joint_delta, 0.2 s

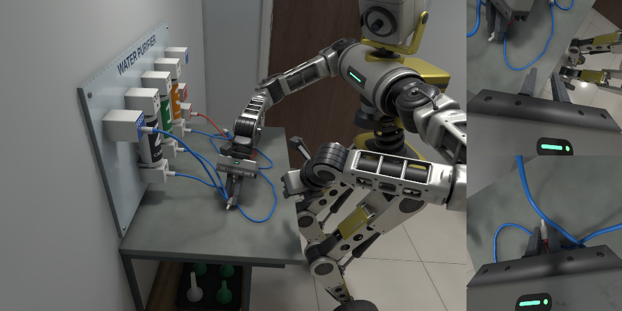R joints 66 -3 -78 70 -120 56 5, 494 188 22, 25 55 -80, 91 -42 0, 13. L joints 56 90 -63 126 -69 60 -51, 338 254 96, 11 -55 -83, -98 -20 0, 30. Torso joints 350. Base. Camera 556 849 616, -9 -83 -55, -100 10 1

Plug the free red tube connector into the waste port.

R516549510597492542555487 B500500500
